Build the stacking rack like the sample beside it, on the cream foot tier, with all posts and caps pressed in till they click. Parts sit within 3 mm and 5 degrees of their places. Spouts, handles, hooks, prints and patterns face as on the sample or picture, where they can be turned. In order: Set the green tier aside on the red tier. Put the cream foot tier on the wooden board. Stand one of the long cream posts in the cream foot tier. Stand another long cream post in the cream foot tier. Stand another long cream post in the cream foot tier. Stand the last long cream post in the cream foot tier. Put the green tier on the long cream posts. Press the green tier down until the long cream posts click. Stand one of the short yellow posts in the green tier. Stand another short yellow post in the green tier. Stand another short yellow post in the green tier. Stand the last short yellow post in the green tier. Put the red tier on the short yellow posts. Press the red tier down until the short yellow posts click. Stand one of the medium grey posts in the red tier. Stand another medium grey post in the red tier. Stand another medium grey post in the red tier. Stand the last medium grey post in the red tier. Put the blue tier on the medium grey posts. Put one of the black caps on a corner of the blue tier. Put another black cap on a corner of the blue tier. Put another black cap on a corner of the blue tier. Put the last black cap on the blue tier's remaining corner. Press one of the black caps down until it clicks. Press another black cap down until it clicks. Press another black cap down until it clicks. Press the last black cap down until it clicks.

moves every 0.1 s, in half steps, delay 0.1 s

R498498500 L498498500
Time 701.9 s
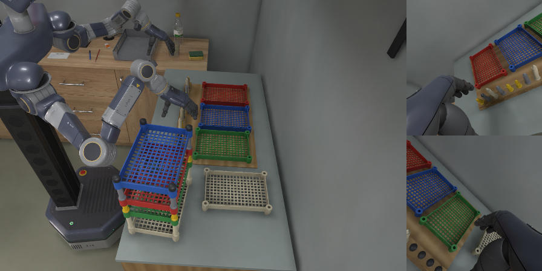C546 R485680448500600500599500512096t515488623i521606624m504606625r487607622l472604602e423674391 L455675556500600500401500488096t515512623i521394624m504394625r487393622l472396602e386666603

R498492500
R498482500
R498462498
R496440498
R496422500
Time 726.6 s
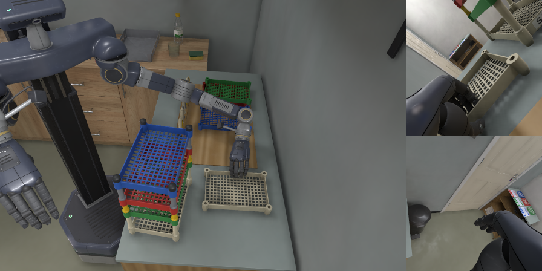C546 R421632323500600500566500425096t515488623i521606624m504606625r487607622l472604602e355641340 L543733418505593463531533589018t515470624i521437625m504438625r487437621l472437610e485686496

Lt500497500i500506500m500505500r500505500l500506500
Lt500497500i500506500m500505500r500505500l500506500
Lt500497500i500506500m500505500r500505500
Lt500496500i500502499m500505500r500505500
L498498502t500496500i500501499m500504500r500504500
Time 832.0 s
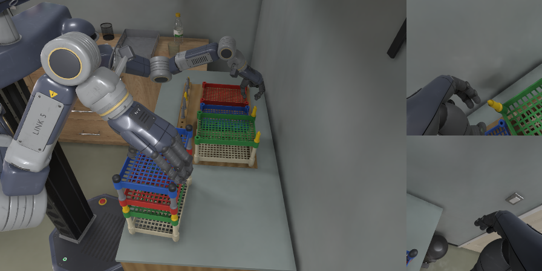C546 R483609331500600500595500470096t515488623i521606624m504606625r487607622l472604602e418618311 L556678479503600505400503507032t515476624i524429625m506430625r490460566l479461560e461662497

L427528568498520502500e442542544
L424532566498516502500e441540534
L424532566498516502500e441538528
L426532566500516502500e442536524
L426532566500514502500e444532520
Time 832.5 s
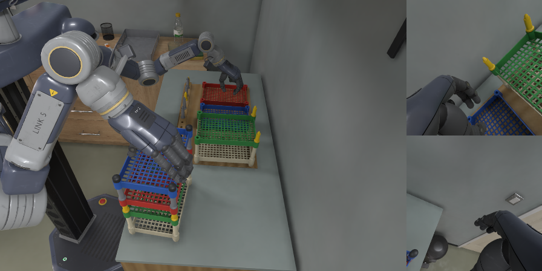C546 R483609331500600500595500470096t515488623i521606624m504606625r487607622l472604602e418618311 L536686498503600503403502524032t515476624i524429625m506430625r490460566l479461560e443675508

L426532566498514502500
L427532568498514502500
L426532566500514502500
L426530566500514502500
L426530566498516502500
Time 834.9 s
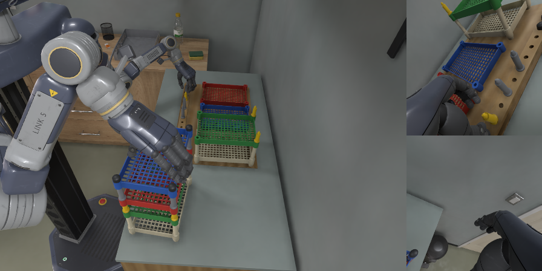C546 R483609331500600500595500470096t515488623i521606624m504606625r487607622l472604602e418618311 L487717542500600500416500555032t515476624i524429625m506430625r490460566l479461560e411688513

L494520499
L494530499t500496500i500504500m500505500
L496534498t500497500i500504500m500505500
L498530500t500497500i500504500m500505500
L498522498t500497500i500504500m500505500
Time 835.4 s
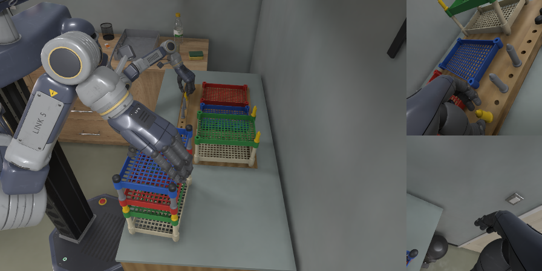C546 R483609331500600500595500470096t515488623i521606624m504606625r487607622l472604602e418618311 L486723542500600500416500555022t515472624i524434625m506436625r490460566l479461560e410690511

L498510498t500497500i500504500m500505500
Lt500497500i500504500m500505500
Lt500496500i500505500m500505500
Lt500496500i500505500m500506499
Lt500501500i500505500m500501499
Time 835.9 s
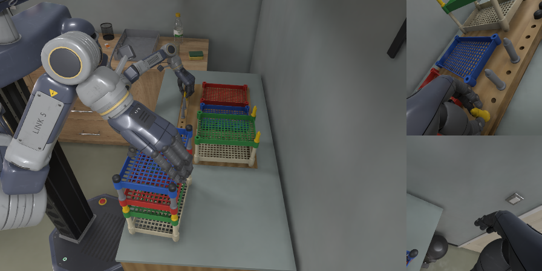C546 R483609331500600500595500470096t515488623i521606624m504606625r487607622l472604602e418618311 L486726542500600500416500555011t515468624i524441625m506443626r490460566l479461560e410690510

Lt500498500i499501500m500502499
L498496500t500492498i499501499m500503499r500500499l500500499
L498486500t501487496i499502498m500505498r500500497l501500497
L498470498t500491497m500504498
L500442496i499504499r500500497l501499497
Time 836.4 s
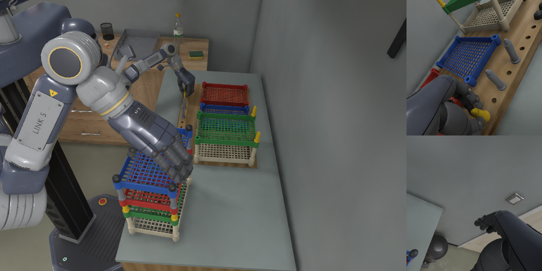C546 R483609331500600500595500470096t515488623i521606624m504606625r487607622l472604602e418618311 L486725542500600500416500555008t516466624i524442625m506444626r490460565l479461558e410690510

L499420490t500494498r500500497l501499497e504484520
L503412468r500500497e504486516
L504416445
L508428425500492500500t500491498i499504498m500505498r500500497l500500498
L511442412498484500500t500490497i499505498l500500498
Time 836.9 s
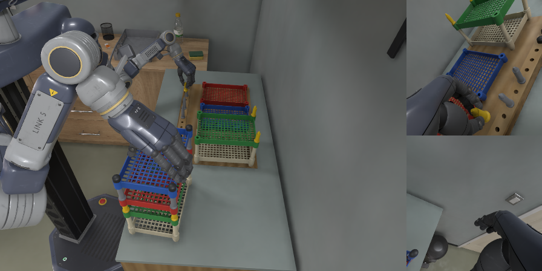C546 R483609331500600500595500470096t515488623i521606624m504606625r487607622l472604602e418618311 L487705535500600501416500555008t516467624i524442625m506445625r491460560l480460554e411687513

L512456404498482500500t500489497
L510466402500482500500r499499498l500499499
L510470400500484500500m499506497
L512470398498484500500l500499499e514510480
L512472398498484500500
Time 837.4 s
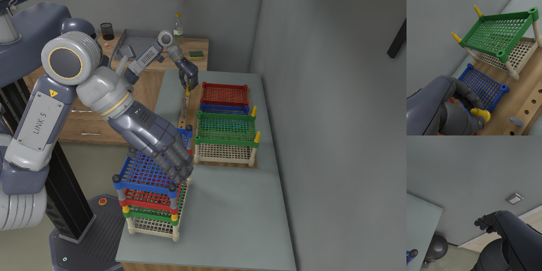C546 R483609331500600500595500470096t515488623i521606624m504606625r487607622l472604602e418618311 L491693509500600501409500541008t516466624i524442625m506445626r490459557l479459552e414692505

L512472400500486500500r500498499l500499499
L512472400500486500500
L512472400498486500500
L514470398498486500500
L514470398498486498500
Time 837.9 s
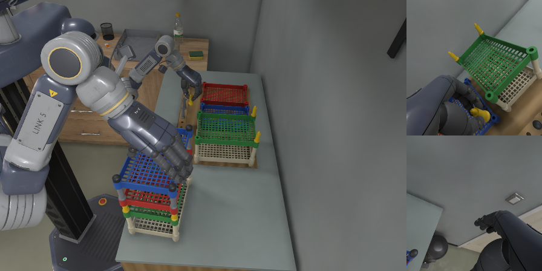C546 R483609331500600500595500470096t515488623i521606624m504606625r487607622l472604602e418618311 L496686482500600501404500527007t516466624i524442625m506445625r490458556l478458551e422692501

L512472400500484498500e565476487
L510474400500484500500e571470483
L510476402498480500500
L512482406498478500500
L511496410500486500500
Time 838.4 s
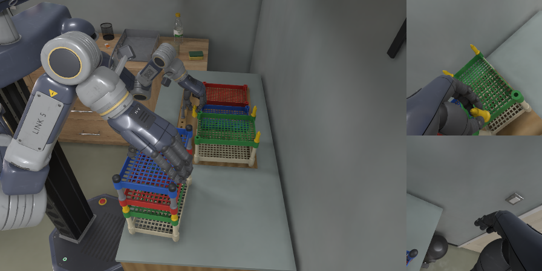C546 R483609331500600500595500470096t515488623i521606624m504606625r487607622l472604602e418618311 L500679454500600500401500512007t516466624i524442625m506445625r490458556l478458551e441686496

L508510421t499492497m500504498r500499500
L505520449t499493498i499504499
L502522480
L498514496498500498500m500504499
hold
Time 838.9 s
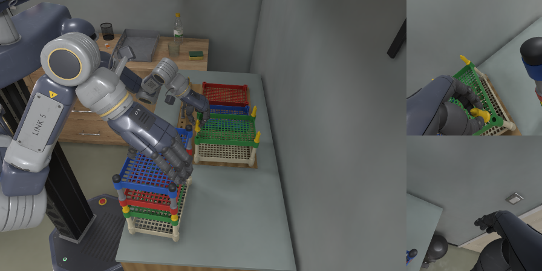C546 R483610330500600500595500470096t515488623i521606624m504606625r487607622l472604602e418618311 L503681436500600501400500506008t515466624i524442625m506445625r490457556l478458551e448684487

L498500502
hold
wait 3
L498500502
hold
hold
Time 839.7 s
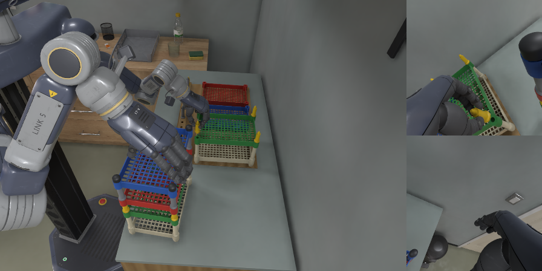C546 R483609331500600500595500470096t515488623i521606624m504606625r487607622l472604602e418618311 L503682437501600500400501506008t515467624i524442625m506445626r490457556l478458551e447685487

hold
L498512502
L498524504
L498530504e481512508
L498528502
L498524502
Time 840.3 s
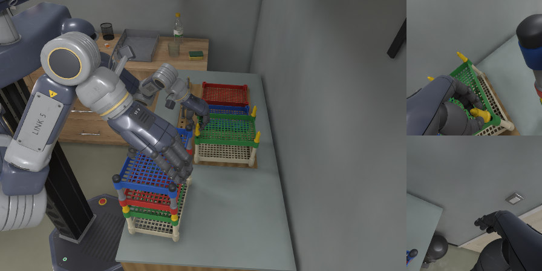C546 R483609331500600500595500470096t515488623i521606624m504606625r487607622l472604602e418618311 L503687437500600500400500506008t515467624i524442625m506445626r490457556l478458551e444687488

L498520502
L498510500
hold
hold
Lt500496499i500502499m500502499
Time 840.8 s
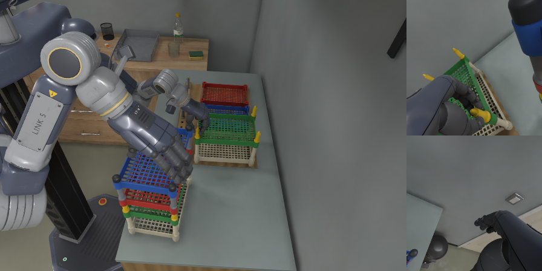C546 R483609331500600500595500470096t515488623i521606624m504606625r487607622l472604602e418618311 L503691437501600500400501506008t515467624i524442625m506445626r490457556l478458551e440689489

Lt501500500i500501500m500501500
Lt500502500i500498500m500498500
Lt500503500i500497500m500497500
Lt499503500i500496500m500496500
Lt500507500i500492500m500488500r500501502l500501501
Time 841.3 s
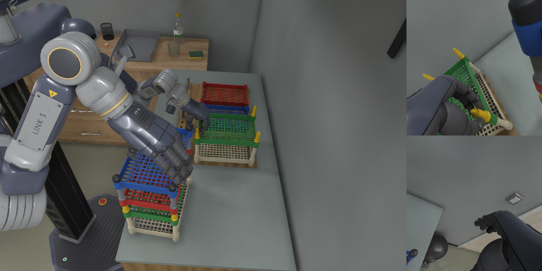C546 R483609331500600500595500470096t515488623i521606624m504606625r487607622l472604602e418618311 L503691437501600500400501506012t515469624i524441625m506443626r490457556l478458551e440689489

Lt500508500i500490500m500487499r500500504l501503503
Lt500505500m500491499r500501504l501502505
Ll500501503
Lr500503504l500500502
Lr500502504l500500502
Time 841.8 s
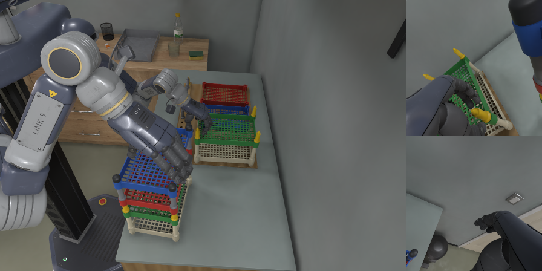C546 R483609331500600500595500470096t515488623i521606624m504606625r487607622l472604602e418618311 L503691437501600500400501506032t515477624i524430625m506430625r490458560l479461555e440689489

Lr500501505
L498496500r500500502l500500502
L498492500r500500502
L498484500l500500502
L498474500
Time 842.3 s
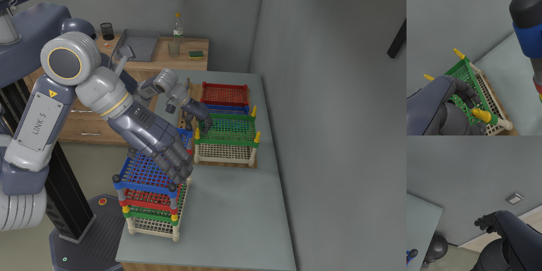C546 R483609331500600500595500470096t515488623i521606624m504606625r487607622l472604602e418618311 L503691437501600500400501506032t515477624i524429625m506430625r490460565l478461558e441689488

L496458504
L497442508l501500501
L495446531
L493466565
L490488594e469506545
